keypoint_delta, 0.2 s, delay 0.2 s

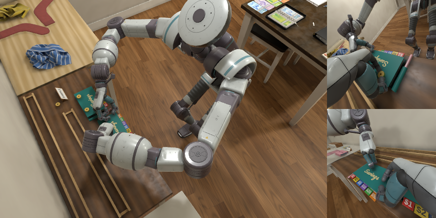R -271 1196 736, 52 77 -38, -58 -1 -81, 5, tips 27 40 132, 27 78 134, 9 54 91. L -265 1194 591, -2 100 0, -4 0 -100, 7, tips 27 -38 132, 27 -76 135, 9 -56 79. Camera 1218, 1 83 55, 100 -1 0

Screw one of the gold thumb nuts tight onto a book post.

R500506500503501504498501497t497498501i500501501m500500500 L497499501495500510514500490t501483492i504518490m500500500
